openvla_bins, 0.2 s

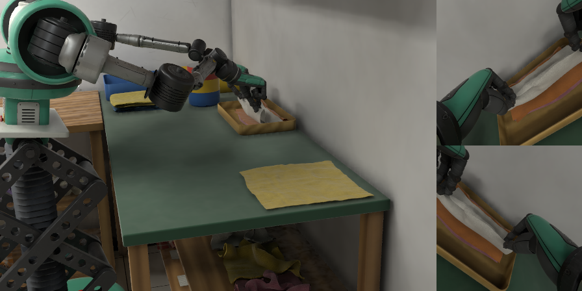R 125 -122 1835, 26 88 39, 88 -38 27, 0, tips 14 41 126, 18 52 126, 6 45 63, -10 43 56, -22 42 51. L 88 -176 2004, 30 90 31, -95 32 -1, 0, tips 14 -37 123, 21 -45 124, 4 -49 125, -13 -47 122, -28 -49 109. Base. Camera 533, -4 -95 -31

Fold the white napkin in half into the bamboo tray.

122 135 128 125 127 131 2 128 128 128 128 128 128 128 128 128 128 128 128 128 128 128 123 135 128 127 127 131 0 128 128 128 128 128 128 128 128 128 128 128 128 128 128 128 128 128 128
